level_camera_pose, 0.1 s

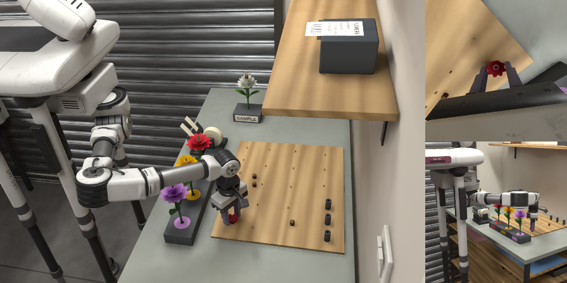R -38 963 885, 0 100 0, -74 0 -67, 38. Base. Camera 997, -6 60 80, 99 10 0
R491741471500600500426500433038 B500500500

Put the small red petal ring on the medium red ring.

R491739471500600500426500433036
